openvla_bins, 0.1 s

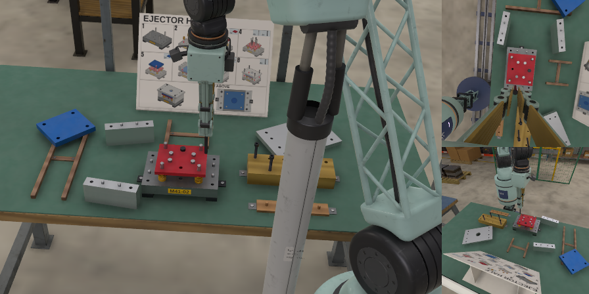R -37 -54 1434, -3 78 63, 8 -63 78, 13. Base. Camera 1069, 5 -78 -63

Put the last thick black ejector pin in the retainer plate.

116 129 126 127 126 127 10 128 128 128
